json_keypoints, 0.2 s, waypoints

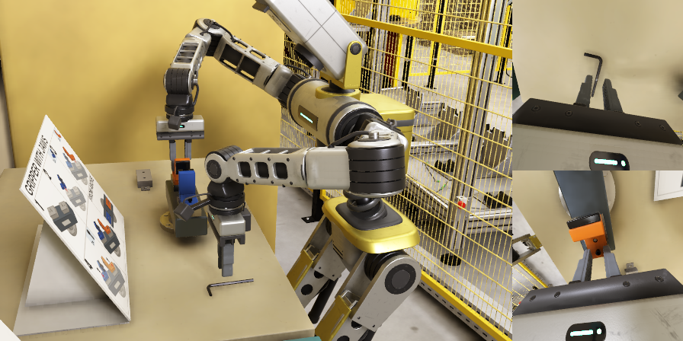R 387 -124 113, 0 0 -100, 100 -8 0, 22. L 368 254 42, 0 0 -100, -1 -100 0, 20. Base. Camera 607 1196 611, -28 -89 -36, -96 29 3
{"right": {"points": [386.6, -124.2, 232.6, 366.4, -122.1, 112.5, 407.8, -125.4, 112.7]}, "left": {"points": [367.7, 253.7, 161.9, 367.3, 233.4, 41.9, 367.9, 273.9, 41.9]}, "base": [0.0, 0.0, 0.000]}

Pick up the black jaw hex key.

{"right": {"points": [386.8, -124.2, 232.5, 366.6, -122.0, 112.5, 408.0, -125.3, 112.6]}, "left": {"points": [366.4, 253.8, 143.5, 365.9, 235.1, 23.5, 366.4, 272.6, 23.5]}}
